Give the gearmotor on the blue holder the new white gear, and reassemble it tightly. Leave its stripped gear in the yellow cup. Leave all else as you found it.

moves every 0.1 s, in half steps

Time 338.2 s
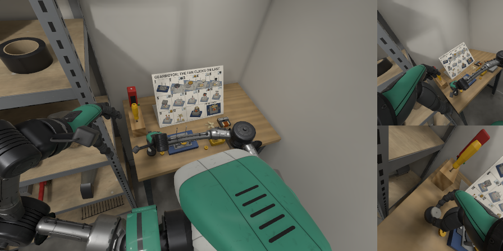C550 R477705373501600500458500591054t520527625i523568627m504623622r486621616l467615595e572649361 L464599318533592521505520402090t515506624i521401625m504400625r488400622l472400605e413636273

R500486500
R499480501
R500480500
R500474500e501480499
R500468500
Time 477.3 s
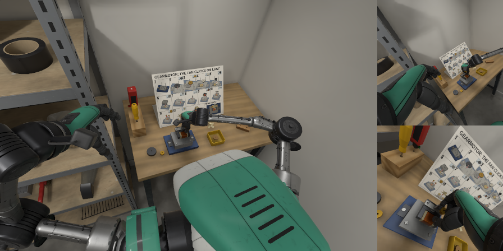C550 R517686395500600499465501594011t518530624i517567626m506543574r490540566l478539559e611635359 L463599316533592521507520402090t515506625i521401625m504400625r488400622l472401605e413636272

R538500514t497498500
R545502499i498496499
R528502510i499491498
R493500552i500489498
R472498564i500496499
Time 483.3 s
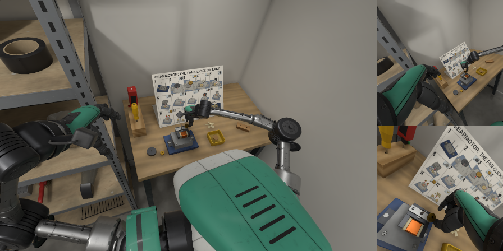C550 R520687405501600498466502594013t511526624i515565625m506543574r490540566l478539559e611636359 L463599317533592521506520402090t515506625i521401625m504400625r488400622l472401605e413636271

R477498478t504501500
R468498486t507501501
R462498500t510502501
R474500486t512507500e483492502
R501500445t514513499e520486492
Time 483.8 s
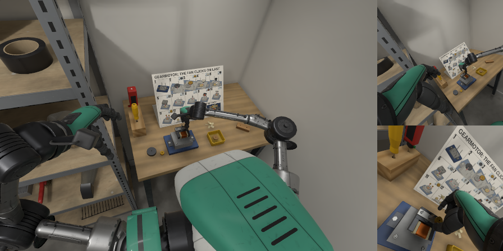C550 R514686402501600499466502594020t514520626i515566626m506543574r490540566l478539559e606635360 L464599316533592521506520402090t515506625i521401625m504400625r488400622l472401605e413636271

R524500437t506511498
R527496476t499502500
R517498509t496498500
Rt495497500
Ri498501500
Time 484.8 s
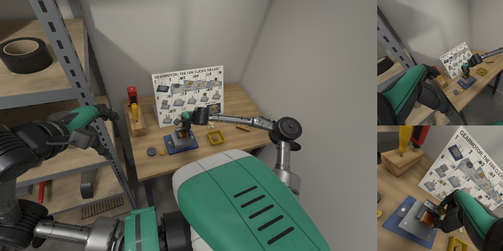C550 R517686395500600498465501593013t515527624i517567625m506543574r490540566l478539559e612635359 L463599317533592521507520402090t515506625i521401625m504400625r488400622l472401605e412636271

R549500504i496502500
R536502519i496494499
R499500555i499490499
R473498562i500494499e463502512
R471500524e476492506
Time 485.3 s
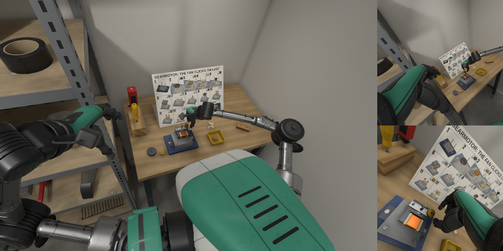C550 R522686404500600498466502594013t515527624i515568626m506543574r490540566l478539559e612636359 L465599317533592521506520402090t515506625i521401625m504400625r488400622l472401605e413636271

R476500489i500499500e486492502
R477498478
R468498486t507500501
R462500497t511499502
R470498479t516500502
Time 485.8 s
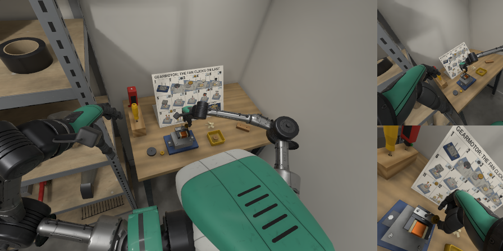C550 R517687404501600499467501594015t501525623i515567626m506543574r490540566l478539559e607635360 L465599317533592521506520402090t515506625i521401625m504400625r488400622l472401605e413636272

R495498435t521503502i500499500
R509498424t527504502
R516498470t513504500
R519498509t498501499
R529500523t492500499i500498499e519496494
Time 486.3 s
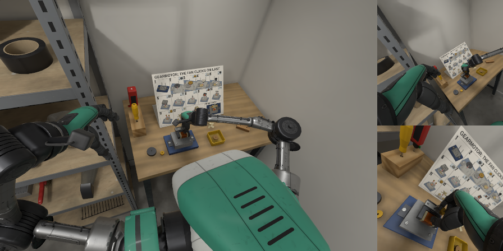C550 R517686395500600499465501594012t522528625i516566626m506543574r490540566l478539559e611635359 L463599316533592521507520402090t515506625i521401625m504400625r488400622l472401605e412636271

R539500516
R549500504
R541500525
R519502572
R508504582i494493498
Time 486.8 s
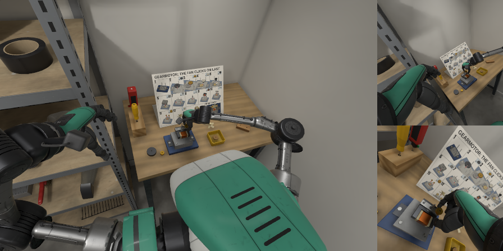C550 R520686400501600499465501594013t515528624i516569626m506543574r490540566l478539559e614636358 L462599316533592522507520402090t515506625i521401625m504400625r488400622l472401605e412636272

R492502529
R481500488i500499500
R469496474
R464496487i500501501e471488504
R463498504t508501501e467492506
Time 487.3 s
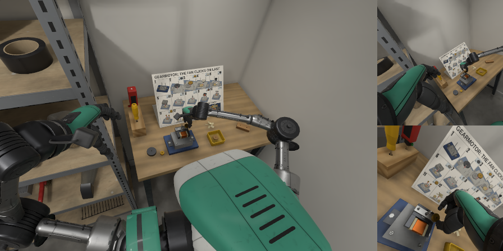C550 R517686403501600499467501594016t504524623i515566625m506543574r490540566l478539559e609635360 L464599317533592521506520402090t515506625i521401625m504400625r488400622l472401605e413636272

R475498485t514504501
R497498438t520508501
R510498428t523511500
R520498474t505505499
R522498512t497500500
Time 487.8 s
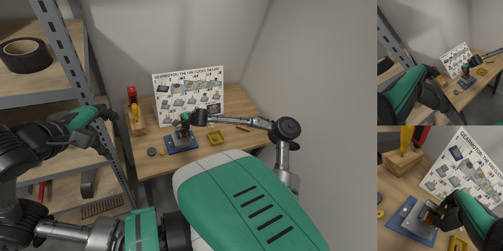C550 R516686394500600499466501594011t522529624i515567626m506543574r490540566l478539559e611635359 L463599316533592521507520402090t515506625i521401625m504400625r488400622l472401605e412636271

R529502523t494498500
R539502516i499499499e532498490
R547502501
R535502517t499500500i497492498
R498500554i499488498
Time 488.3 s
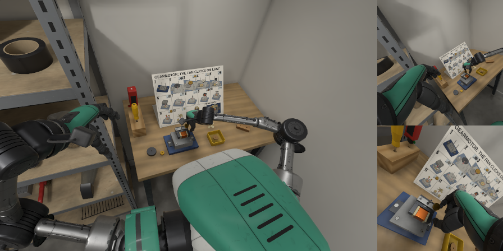C550 R523686397500600499466501594014t516527624i515570626m506543574r490540566l478539559e616635357 L464599317533592521506520402090t515506625i521401625m504400625r488400622l472401605e412636272

R473500562i500494499
R473500524i500499500
R478500488i500502500
R475498479i500502501
R468498489t506502500e470492506
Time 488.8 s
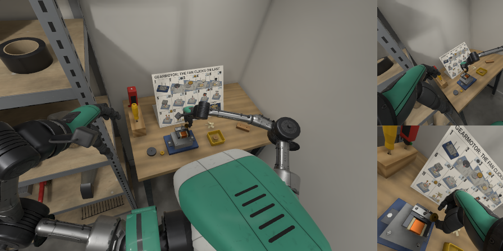C550 R519686403501600499467502594013t507526624i515566625m506543574r490540566l478539559e610636359 L464599317533592521506520402090t515506625i521401625m504400625r488400622l472401605e413636272

R463498501t510502501
R473498482t515504501
R496498436t520508501
R510498428t524511500
R520498474t506505499
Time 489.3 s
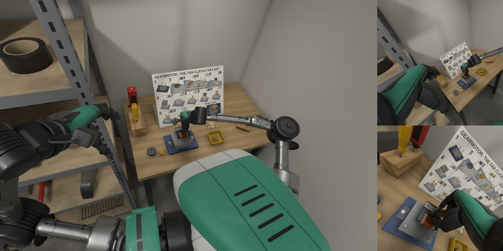C550 R516686395500600499466501594012t520528625i515567626m506543574r490540566l478539559e610635359 L463599317533592521507520402090t515506625i521401625m504400625r488400622l472401605e413636272

R514498509t496500500
R511500515t493498500i499499499
Rt494498500
hold
Rt499499500
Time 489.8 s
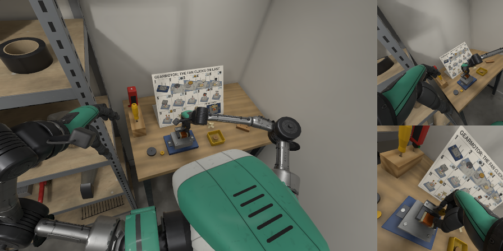C550 R517686395500600499465501594012t515528624i516566625m506543574r490540566l478539559e611635359 L463599317533592521507520402090t515506625i521401625m504400625r488400622l472401605e413636272

R510488505t500495500i498505500e504488496
R510468505i498506500
R500456497i497505499
R483460478
R457474458i500499500
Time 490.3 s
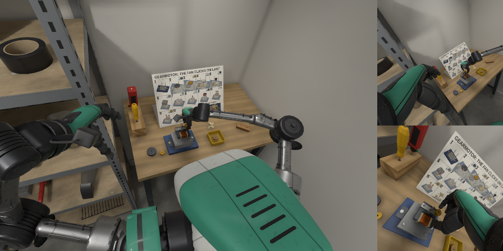C550 R516679394500600499466501594019t515523624i514572625m506543574r490540566l478539559e610632358 L464599317533592521506520402090t515506625i521401625m504400625r488400622l472401605e413636272

R433488439
R421496426i501498501e428478504
R419500423
R424514426
R432532435
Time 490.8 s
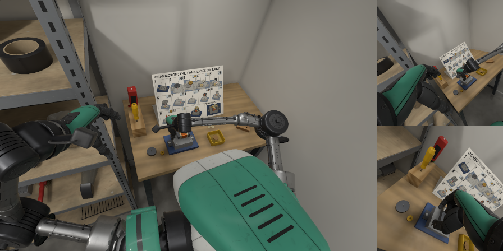C550 R497679377501600499466501594019t515523624i515571626m506543574r490540566l478539559e591628360 L464599317533592521506520402090t515506625i521401625m504400625r488400622l472401605e413636272

R451560452
R476586476500500500500e467528506
R493590493e481530506
R501574499
R503548500
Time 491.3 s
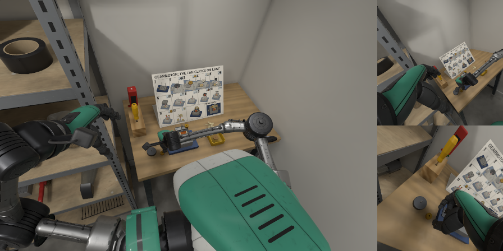C550 R491698370501600499467501594019t515523624i515571626m506543574r490540566l478539559e582634361 L464599317533592521506520402090t515506625i521401625m504400625r488400622l472401605e413636272

R500520500
hold
hold
hold
hold
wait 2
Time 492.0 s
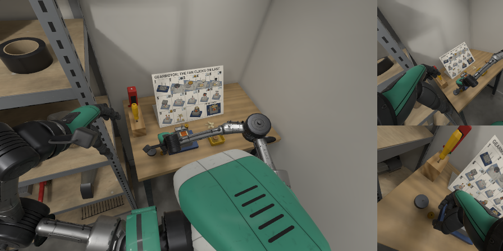C550 R491700370501600499466501594019t515523624i515571626m506543574r490540566l478539559e582636361 L464599317533592521506520402090t515506625i521401625m504400625r488400622l472401605e413636272

R499516501
R496534501
R494540500
R496532501
R500526500
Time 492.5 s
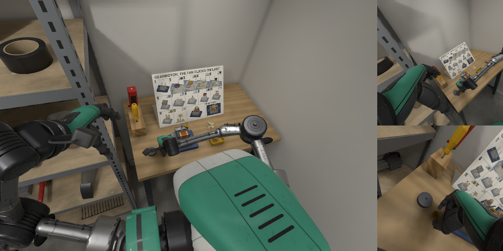C550 R490708371501600499466501594019t515523624i515571626m506543574r490540566l478539559e581639362 L464599317533592521506520402090t515506625i521401625m504400625r488400622l472401605e413636272

R501520499
R500512497
hold
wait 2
Rt500504500i500494500
hold
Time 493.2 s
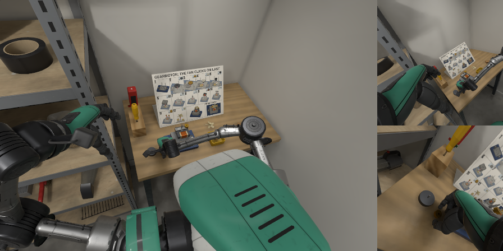C550 R490710370501600499466501594018t515524624i515570626m506543574r490540566l478539559e580641362 L464599317533592521506520402090t515506625i521401625m504400625r488400622l472401605e413636272

Rt500504500i500494499
Rt499504500i500493499
R500500500i500494500
Rt500503500i500496500
Ri500499499
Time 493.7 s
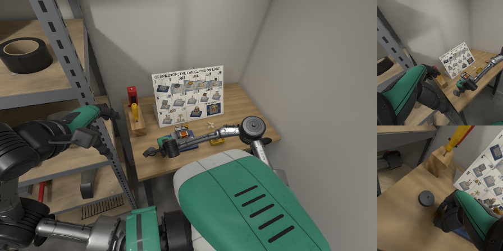C550 R490710370501600499466501594010t515528624i515562626m506543574r490540566l478539559e580641362 L464599317533592521506520402090t515506625i521401625m504400625r488400622l472401605e413636272

Rt501507498i501495497m500500499r500500499l501500499
Rt502512497i502490497m500500497r500500497l501500497
Ri502489497
Rt501511497m500500497r500500497
Rt501512497i501488496m500500497r500500497l501500498
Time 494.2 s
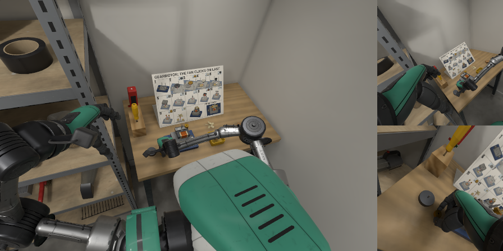C550 R490710370501600499466501594007t515530624i516561625m506544571r490540563l479539557e580641362 L464599317533592521506520402090t515506625i521401625m504400625r488400622l472401605e413636272

Rm500500497l501500498
Rt501508498i501492498m500500497r500500497l500500498
Rt501505499i501496499m500500497r500501497l500500498
R500490500m500500497l500501498
R500474500m500501498e503480497
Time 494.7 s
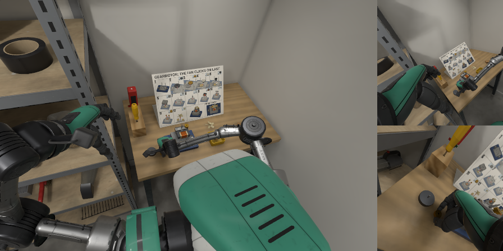C550 R490710370501600499466501594008t515530624i516562625m506544567r490540559l479540553e580641362 L464599317533592521506520402090t515506625i521401625m504400625r488400622l472401605e413636272

R500452500r500502500
R500432500
R501416499
R501406499e508458490
R505402506e512456489
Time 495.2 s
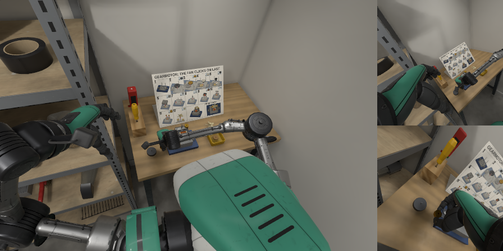C550 R490692370500600499466501594009t515529624i516562625m506545565r490542559l479540553e582632360 L464599317533592521506520402090t515506625i521401625m504400625r488400622l472401605e413636272

R509402516e520460490
R524424535
R540458561
R553486582i500494499
R557498589i500495499
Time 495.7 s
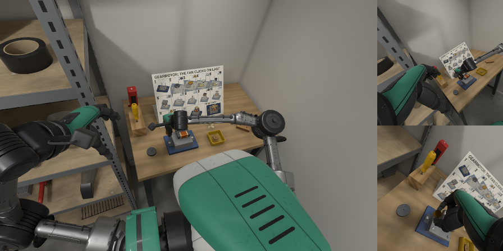C550 R497676382501600499467501594009t515529624i516562625m506545565r490542559l479540553e592628360 L464599317533592521506520402090t515506625i521401625m504400625r488400622l472401605e413636272

R550504579e548512502
R541510563t502506499i501493498e534510502
R528518540t502508498i501492497m500500499r500500499l500501499e523510501
R512528516r500500498
R501524504t501509498i501492498m500500498
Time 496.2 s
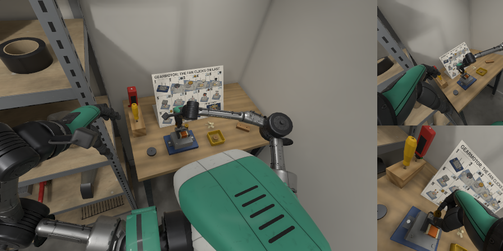C550 R506680396501600499466501594008t516530624i515561625m506545565r490542558l478541552e600631360 L464599317533592521506520402090t515506625i521401625m504400625r488400622l472401605e413636272

Rr500501498
hold
hold
hold
hold
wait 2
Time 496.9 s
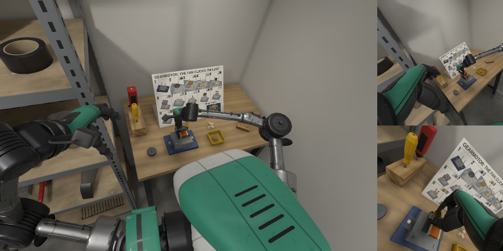C550 R506682396501600499466501594008t516530624i515562626m506545563r490543556l478541552e600632360 L464599317533592521506520402090t515506625i521401625m504400625r488400622l472401605e413636272

R503506497
R504510496499500501500
R504510499
R500504500
hold
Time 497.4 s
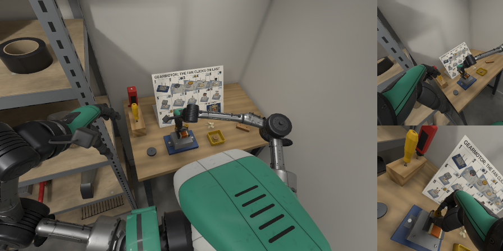C550 R507684395500600498466502594008t516530624i515562626m506545563r490543556l478541552e600633361 L464599317533592521506520402090t515506625i521401625m504400625r488400622l472401605e413636272

R499500499
R500500497t500508498i502491497l500500499
R503502497
hold
R504500502t500505499i500494499r499500501l500500501
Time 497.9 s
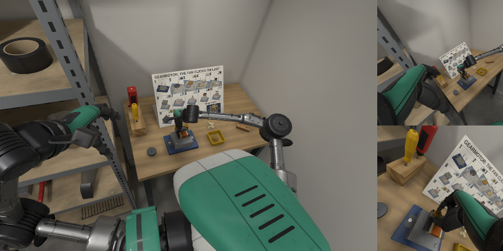C550 R507684395500600498466501594008t515530624i516561625m506545563r490543556l478541551e601633361 L464599317533592521506520402090t515506625i521401625m504400625r488400622l472401605e413636272

R503500503m500500501r500499501l501500501
Ri500493498m500500502r500499502l501500502
R499502501
hold
R499500499
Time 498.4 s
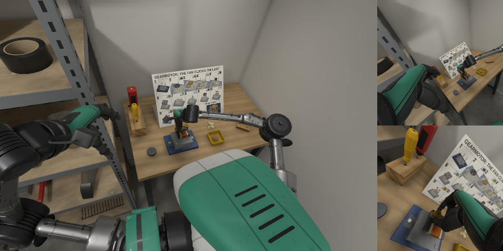C550 R507684396500600498466502594009t515529625i515561625m507545565r490542558l479541553e600633361 L464599317533592521506520402090t515506625i521401625m504400625r488400622l472401605e413636272

hold
R500504497
R500508500
hold
hold
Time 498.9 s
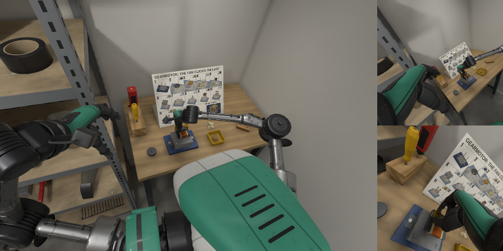C550 R507686395500600498466502594009t515529625i515561625m506545565r490542558l479541553e600634361 L464599317533592521506520402090t515506625i521401625m504400625r488400622l472401605e413636272

hold
Rt501505499i501496499m500500501
Rt500502500i500499500m500500501
Rt500499500i500501500m500500499
Rt500498500i500501500m500500499
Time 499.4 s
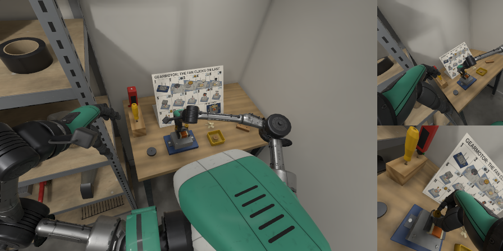C550 R507686395500600498466502594010t515528625i515562626m507545565r490542558l479541553e600634361 L464599317533592521506520402090t515506625i521401625m504400625r488400622l472401605e413636272

Rt500498500i500502500
Rt500498500i500502500
hold
Rt500500499i499502500m500501503r500500502l500498502
Rt500501500m500501504r500500504l500498503
Rm500500505l500499502
Rm500501504r500501503l500500502
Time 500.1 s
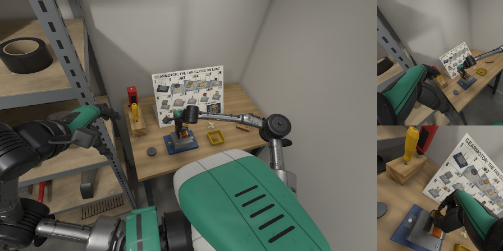C550 R507685396500600498466502594013t515527625i515566626m507545568r490542561l478539555e600634361 L464599317533592521506520402090t515506625i521401625m504400625r488400622l472401605e413636272

Rm500498505r500500502l500500502
Rr500500502
Rm499499503l500500502
R499504499r500499501
R499506496501498501500r500499501l501500502
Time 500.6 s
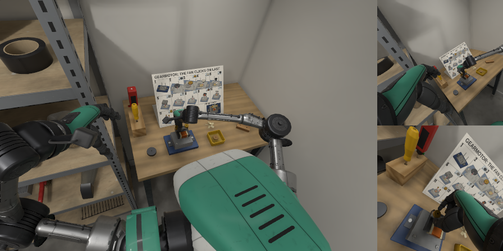C550 R507686395500600498467502594012t515527625i515566626m506543574r490542564l478540558e600634361 L464599317533592521506520402090t515506625i521401625m504400625r488400622l472401605e413636272

R508504488m500500501
R521500481500500500500r500499501
R529498479
R526500487i501497499r500499501
R504500529i501494499e497498500
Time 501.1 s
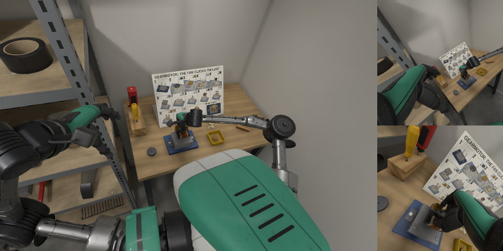C550 R511686392500600499466501594014t515527625i514570626m506544574r490541565l479539559e605634360 L464599317533592521506520402090t515506625i521401625m504400625r488400622l472401605e413636272

R479500566i501494499
R471500548i500498500
R479502503i499500500
R480498481i500501500
R470498482t505501500i500501500
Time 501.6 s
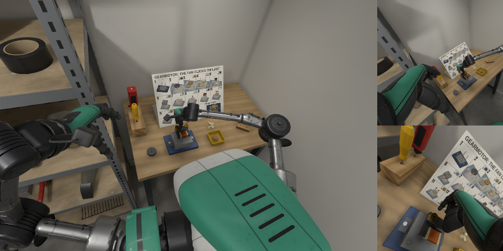C550 R507686399500600498466502594013t509526624i515566625m506543574r490540566l479539559e600635361 L464599317533592521506520402090t515506625i521401625m504400625r488400622l472401605e413636272

R462498494t507501500
R465500500t511505500
R489500467t513511499
R519500434t509514498e527484494
R528498453t501506499
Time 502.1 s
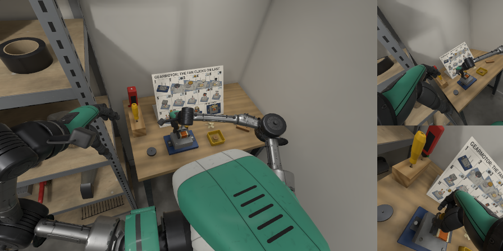C550 R503687392500600499466501594011t519528624i515566625m506544574r490540566l479539559e598634361 L463599317533592521507520402090t515506625i521401625m504400625r488400622l472401605e412636271

R524496497t497500500
R523500519t495498501
R533500519t497497500
R542502508t498498500
R540502499i498493499
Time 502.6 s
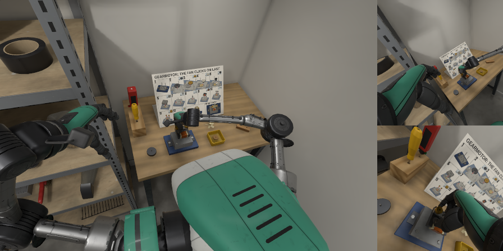C550 R509686393500600499466501594016t515528624i515573626m506544574r490540566l479539559e604634360 L463599317533592521506520402090t515506625i521401625m504400625r488400622l472401605e412636271

R510500529i499490498
R479498566
R469500550i500499499
R477502505i500501500
R480500481e486490499
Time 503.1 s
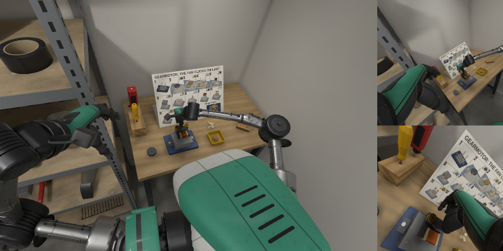C550 R507686400500600498466502594014t511525624i515565625m506543574r490540566l479539559e601635361 L463599317533592521506520402090t515506625i521401625m504400625r488400622l472401605e413636271

R473498482t505503500i500501501
R465498494t508503500
R463498498t512505500
R486498467t514511500
R516498434t511516499
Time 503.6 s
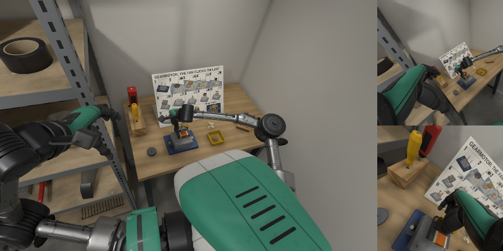C550 R502686396500600498466501594016t517524625i515566626m506543574r490540566l479539559e596634361 L463599317533592521507520402090t515506625i521401625m504400625r488400622l472401605e413636272

R528500453t502506499
R521498497t497499500
R511500515t495497500
Ri499499499
Ri498500499
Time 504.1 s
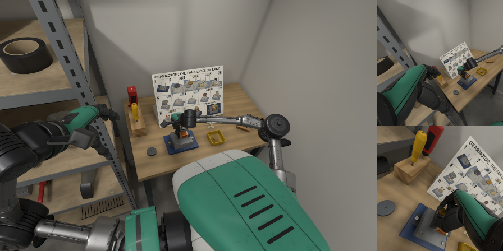C550 R504686391500600499465501594011t516528624i516565626m506543574r490540566l479539559e600634361 L463599317533592521507520402090t515506625i521401625m504400625r488400622l472401605e412636272

Rt499499500
R511498503
R522498510e513492496
R535498512i498499500
R541500503
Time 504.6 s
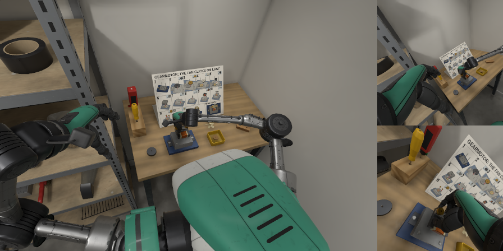C550 R507686393500600499466501594016t515527624i515573626m506544574r490540566l479539559e602633360 L463599317533592521506520402090t515506625i521401625m504400625r488400622l472401605e413636272

R534502496i499492499
R506500530i500491499
R477500567
R471500548i500499500
R479500503i500501500
